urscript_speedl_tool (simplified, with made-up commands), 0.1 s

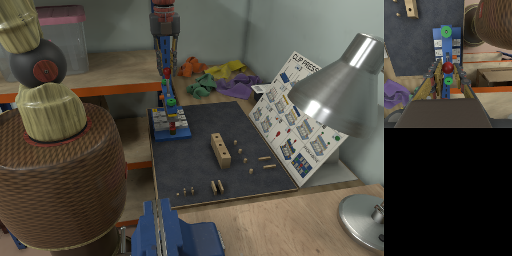R -86 355 910, 0 100 0, -98 0 -19, 26. Camera 551, 0 55 84, 100 0 0

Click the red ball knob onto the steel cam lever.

speedl(in_tool([-0.001, 0.001, 0.020, 0.00, 0.00, 0.00]), a=5)
rq_move(220)
